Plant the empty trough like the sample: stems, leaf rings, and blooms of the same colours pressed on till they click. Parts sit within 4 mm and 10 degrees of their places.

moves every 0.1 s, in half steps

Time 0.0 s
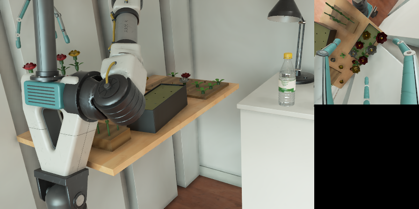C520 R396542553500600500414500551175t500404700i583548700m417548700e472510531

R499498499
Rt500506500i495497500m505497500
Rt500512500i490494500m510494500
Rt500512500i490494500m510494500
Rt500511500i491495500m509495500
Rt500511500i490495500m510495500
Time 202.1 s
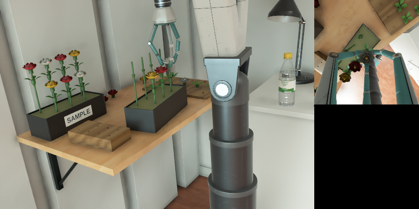C520 R500575565501600502595500470035t500476699i520512699m480512700e575498610

R501512501
R501512499
R501512499
R500510497
R501508496
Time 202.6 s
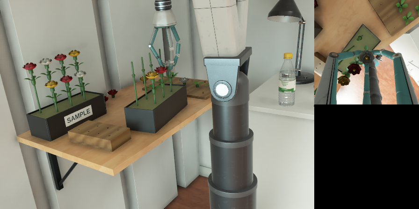C520 R501578566501600503595500470035t500476699i520512699m480512700e575498610

hold
R501500496
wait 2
R501500499
R500502500
R500506500
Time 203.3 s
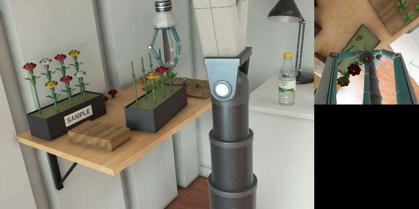C520 R501579566501600503595500470035t500476699i520512699m480512700e575499609

R500506500503500500500t500497500i503501500m497501500
Rt500492500i508504500m492504500
Rt500491500i508505500m492505500
R501500496500500500500
hold
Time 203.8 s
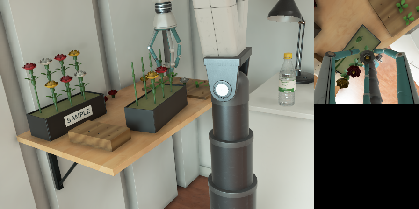C520 R501580566501600504595500470053t500467699i529517699m472517700e574499610

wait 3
R500496497
R500492497
R500488497497500500500
R500482497496500502500
R501476499493500502500
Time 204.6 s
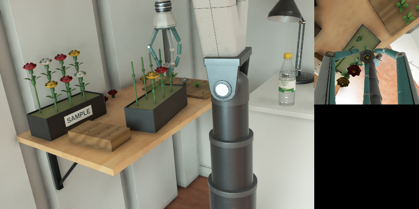C520 R501579566501600502595500470054t500467699i529517699m471517700e575499609

R501468499
R501462496t500503500i498498500m503498500
R501464496t500508500i493496500m508495500
R501470496t500512500i490494500m511494500
R500480497t500512500i490494500m511494500
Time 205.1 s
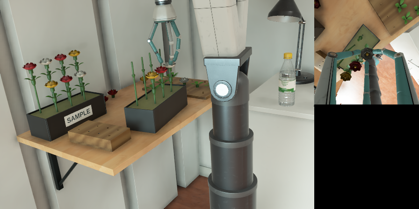C520 R501573566500600500595500470038t500474699i523513699m478513700e577497609

Rt500501500i498499500m502499500
Rt500501499i498499499m502498499
R500496497t500503500i497498500m502499500
Rt500503500i498499500m503498500
Rm502499500
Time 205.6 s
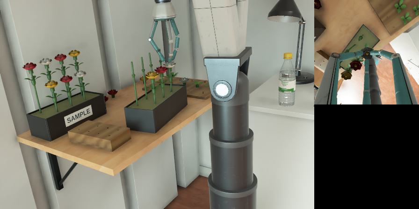C520 R501572566500600500595500470024t500481699i516509699m485509700e577497609

Rt500501500i499499500
Rm502499500
R501498496
Rm499500500
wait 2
R501500499
R503504500
R504512498
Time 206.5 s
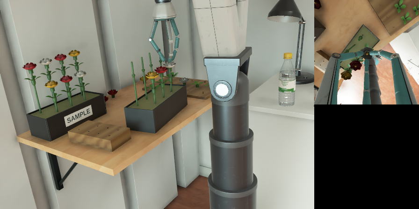C520 R501572566500600500595500470022t500482699i515509699m485508699e577497609

R503516497
R501520496
R500522494
R500526494t500501500i498500500m502500500
R498528496
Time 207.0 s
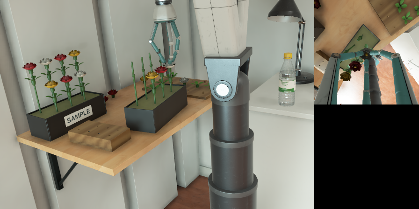C520 R501574566500600500595500470024t500482699i516509698m484509699e577497609

R500528497
R501526499
R503520500e508494500
R503514500
R503502500
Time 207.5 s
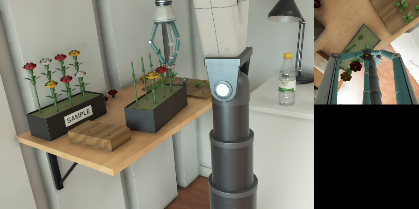C520 R500574565499600500595501470028t500482699i518511699m481510700e577497609

R503492497
R503486497t500497501i500499500m500500499
R503482497t500489501i507504500m493504500
R501484496500500500500t500485500i512507500m488507500
Rt500488500i511506500m489506500
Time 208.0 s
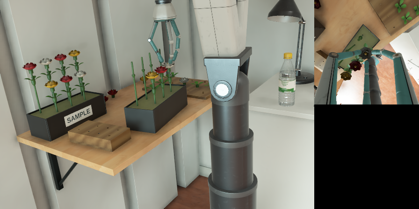C520 R501572566500600500595500470043t500472700i524514700m476514700e577496609

hold
Rt500498500
hold
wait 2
R500502497
R499508499
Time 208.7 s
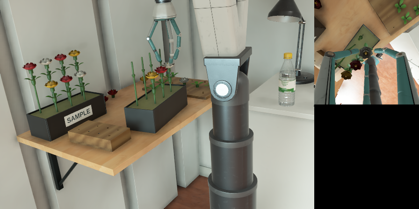C520 R501572566500600500595500470056t500466700i530517700m470517699e577496609

R497518500
R497524500
R496524499
R497520497t500503500i497499500m502499500
R501512496t500502500
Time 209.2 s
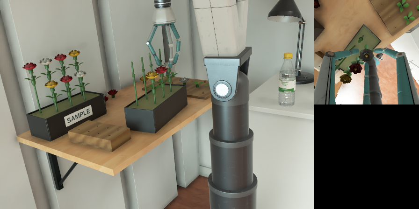C520 R500576566500600500595500470053t500467700i528516700m471516699e576497609

R506506494
R507500493t500501500
R507498493t500502500i498499500m502499500
Ri499499500
Ri498498500
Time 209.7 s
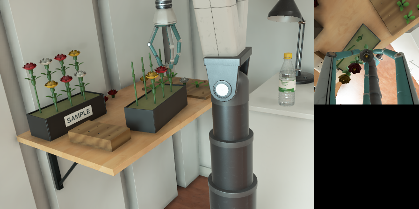C520 R501577566500600500595500470048t500470700i526515700m473515699e577497609

Ri501500500
Ri501500500
R501498496
hold
hold
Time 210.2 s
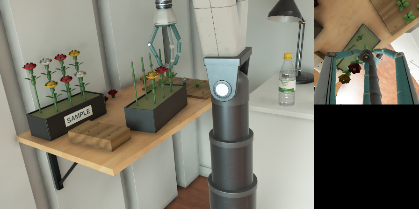C520 R501577566500600500595500470048t500470700i526515700m474515699e577497609

R501498499
hold
hold
hold
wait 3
Rt500497500i502502500m498502500
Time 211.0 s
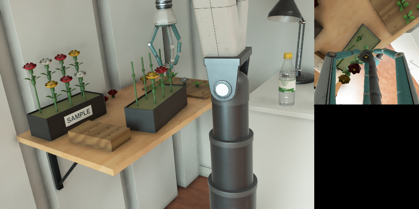C520 R501577566500600500595500470048t500470700i527515700m474515699e577497609

Rt500496500i503502500m497502500
Rm497502500
hold
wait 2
R503486497
R503470497
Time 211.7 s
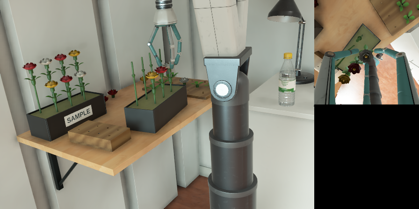C520 R501577566500600500595500470055t500466700i529517700m471517699e577497609

R501444499500494500500
R504424501500486500500t500503500i497498500m502499500
R517418514500476500500t500502500
R532430530500466500500
R552464550500458500500t500503500i498499500m503498500
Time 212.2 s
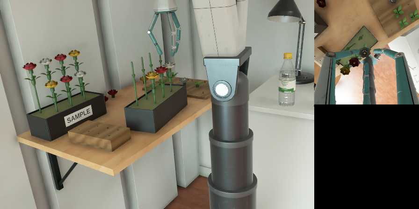C520 R503565568500600500598500480050t500468700i527515700m472516699e582495608

R566500567500454500500t500502500m501499500
R574534573501450499500t500502500m501499500
R575554575501448499500m501500500
R572568572501446499500
R571574571500446500500e594494446
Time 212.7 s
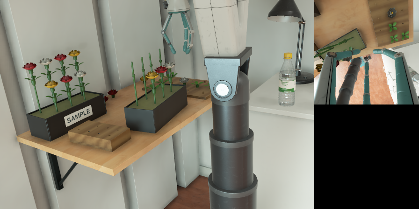C520 R516570582500600500599500513046t500470700i525515700m474515699e602493599

R568580568500446500500e581496450
R568582565501446501500
R566584564503446500500
R566586564503446500500
R564588564503446500500
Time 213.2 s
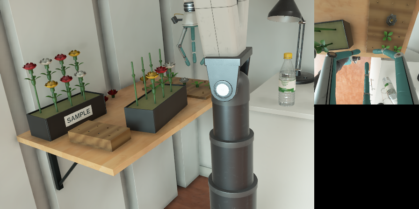C520 R529586595500600500588500547046t500470700i525515700m475515699e615491591

R562588562500448500500
R561588561500448500500e520496485
R558584555500452500500e511498491
R546568544501460501500e504502496
R533550532501470501500e501500499
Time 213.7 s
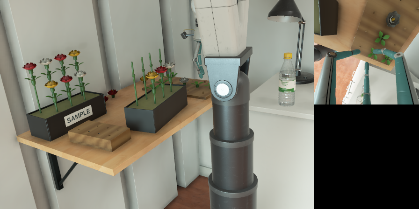C520 R540603607500600499568500573046t500470700i525515700m475515699e618490589

R519528518503482500500e500502500
hold
R504504501
R501500499500498500500
hold
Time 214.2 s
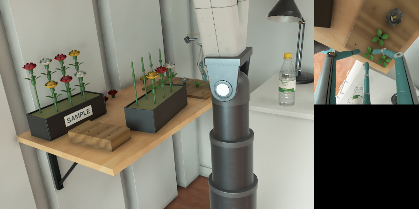C520 R543607609500600500562500578046t500470700i525515700m475515699e618491589

hold
hold
R500504497
R499512499
R499528499
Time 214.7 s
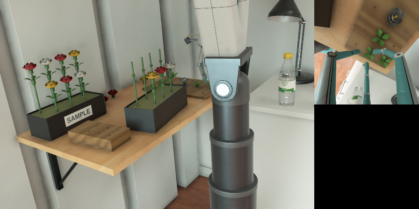C520 R543608609500600500562500579046t500470700i525515700m475515699e617491589

R499540499
R499546499
R500542497501498501500
R500534497
R503526497t500503500i497498500m502498500
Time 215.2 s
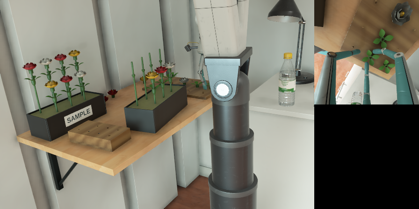C520 R543617610500600500561500579046t500470700i525515700m475515699e614492592

R501514499500500500500t500505500i495497500m504497500
R501506501t500505500
Rt500505500i495497500m504498500
R501498501t500505500i495497500m504498500
R503498500t500505500i495497500m504498500
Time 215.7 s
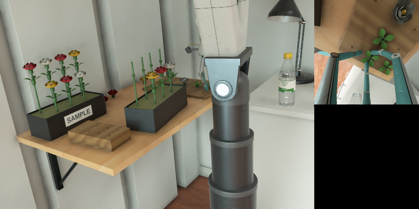C520 R543618610500600500561500579029t500479700i517510700m481511699e613492593

R504498501t500505500i495497500m504498500
R504498501t500505500i495497500m504498500
R504498501t500505500i495497500m504498500
Rt500505500i495497500m504498500
Rt500505500i495497500m504498500
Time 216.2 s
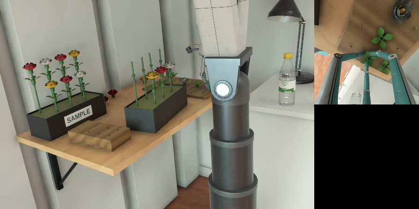C520 R544618611500600500561500579015t500487700i511506700m486509699e613492592

Rt500505500i499500500m500499500
Rt500505500m499500500
Rt500505500
Rt500505500
Rt500501500i497499499m502499500
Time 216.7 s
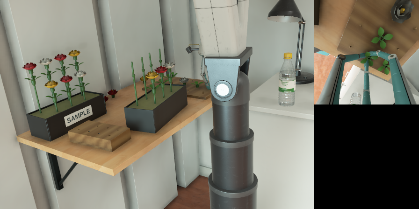C520 R544618611500600500561500579010t500495700i511506700m485508700e613492592

Rt500502499i493497498m505497499
R500494497
R500484497t500503499i493497498m506497498
R500470497
R497446494e528496480
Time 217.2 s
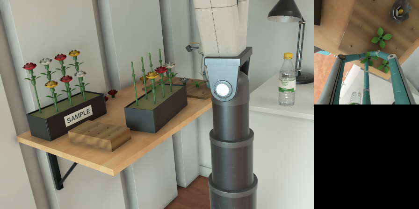C520 R544616611500600500561500579007t500496699i510505700m486507699e614491592

R493424490
R481400476501498499500
R465384461503496497500
R448380442
R435384429504496496500e492502509
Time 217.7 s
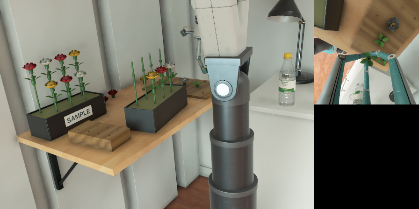C520 R538597605500600501560499580007t500496699i510505700m486507699e618490588

R426394418504496496500e472510523
R418402413504494496500e457516536
R413410408
R410416403503496497500
R407422400503496497500
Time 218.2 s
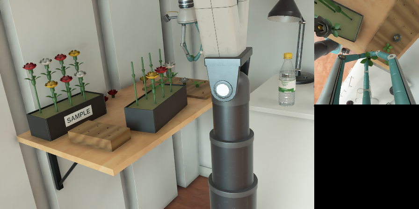C520 R522578589503600504558495581007t500496699i510505700m486507699e609492595

R407426397503496497500
R405432397501496496500
R404434394501496496500
R402438395503494497500m505499499e328504552
R402442392503494497500
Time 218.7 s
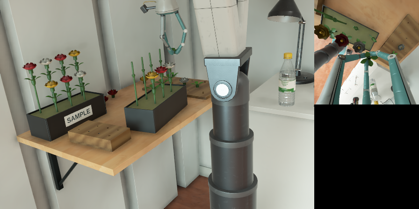C520 R503566570505600506555493583007t500496699i510505700m486507700e580496608

R402446392503496497500
R403450390503496497500
R402456389503496497500
R400462387503496497500e313488478
R404474392503496497500e328486465
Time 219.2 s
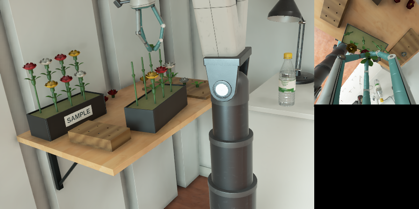C520 R484557550507599508553490584007t500496699i510505700m486507700e540494610

R410486400503496497500
R433500422
R456512447
R480512472
R493508487
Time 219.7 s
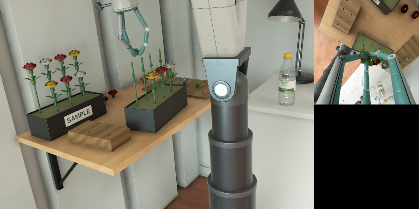C520 R472558538508599509551488585007t500496699i510505700m486507700e517493603

hold
hold
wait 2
R497500494503498500500
R493500490
R486504483506498497500e474494489
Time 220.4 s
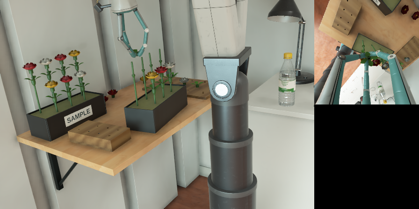C520 R472558537508599510551488585007t500496699i510505700m486507700e515494603

R481506479507498496500e464484480
R480508478508498494500e460476478
R480508481507500496500e466478481
R486506483506500497500
R490508487506500497500
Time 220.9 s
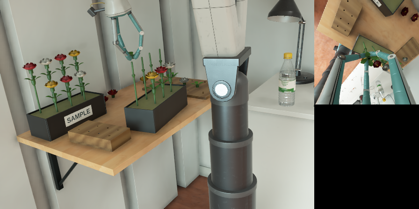C520 R468560535511598514550482585007t500496699i510505700m486507700e507490599

R494514492
R497514494
R500514497
R503510497
R503506497
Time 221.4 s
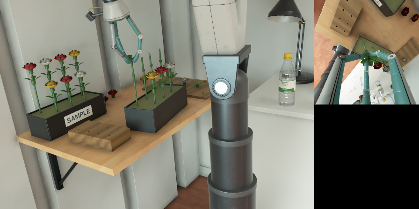C520 R467563534512598516549480585007t500496699i510505700m486507700e505491597

hold
R500500497
hold
hold
R501504496
R501510496
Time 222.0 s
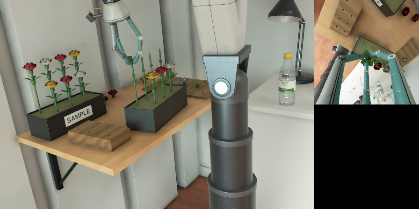C520 R467564534512598516549480585007t500496699i510505700m486507700e505491598

R501522496
R501534499
R501542499
R501544499
R501536499
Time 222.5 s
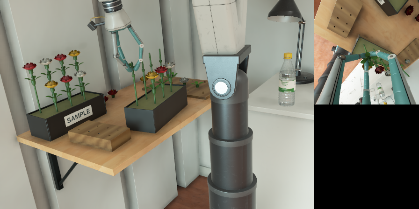C520 R467571534512598516549480585007t500496699i510505700m486507700e505495598

R503526497t500501500i495499499m504499499
R501516496t500501500i498500500m502500500
Rt500499500i501500500m499500500
Ri501500500m499501500
Rt500497500i502501500m498501500
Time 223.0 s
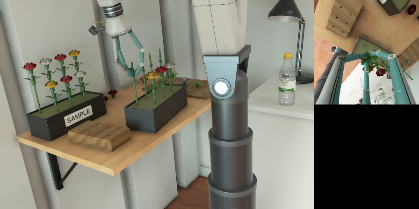C520 R468574534512598516549480585010t500495699i511505700m485508700e505497597

Rt500497500m498502500
Rt500492500i504503500m495503500
Rt500486500i508505499m491505499
Rt500482500i512508499m488507499
Rt500485501i510507500m490506500
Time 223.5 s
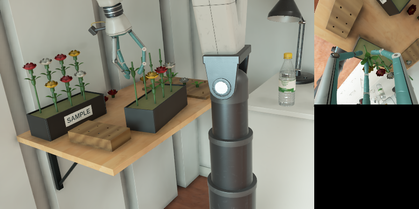C520 R467574534512598516549480585039t500476699i522512700m474515699e505497597

Rt500491500i506504500m495503500
Rm500501500
Rm503499500
R501498499499500501500
R503496497496500504500
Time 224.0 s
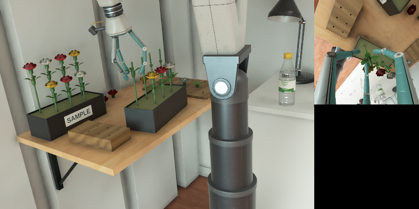C520 R467574534512598515549481585047t500470699i525515700m474515699e505497597

R503494497489500509500m501499500
R504494496485500513500
R504494496480500515500
R504494496479500516500
R501494496482500513500
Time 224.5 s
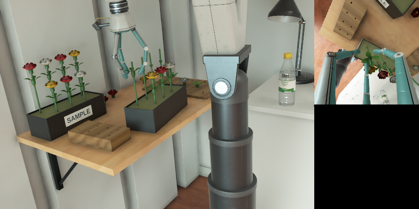C520 R467573533503600505550494586046t500470699i525515700m474515699e514498602

R501494496487500510500
R501494496
R500492494
R500492497499500501500
R500492497
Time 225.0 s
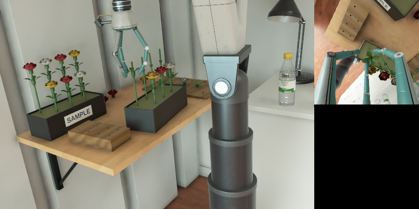C520 R467572533500600500550500586046t500470699i525515700m474515699e519498604

hold
hold
hold
R501486496
R503472497
R504448498
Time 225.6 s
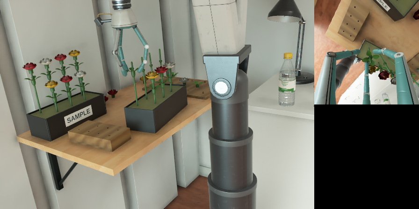C520 R467570533499600500550500586046t500470699i525515700m474515699e519497604

R510430507500502500500
R527422526
R552424550500504500500
R575444575e631474537
R594464593500504500500e662486536
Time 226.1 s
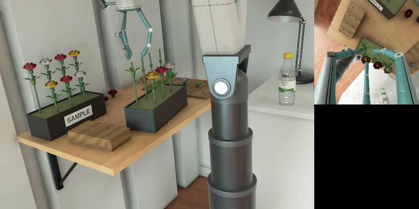C520 R473557539499600500552501585046t500470699i525515700m474515699e529492608

R601488603e686498529
R604502605501504499500e694502517
R604516605501504499500
R604524603501504499500
R602530601501504499500
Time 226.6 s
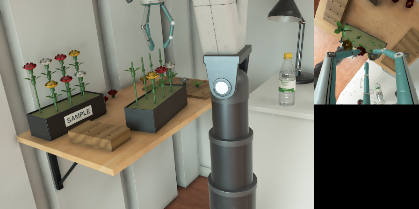C520 R493558560499600500554501584046t500470699i525515700m474515699e565492611

R602536601501504499500
R601542603501504499500
R601546603501504499500
R600548601501504499500
R600552601501504499500
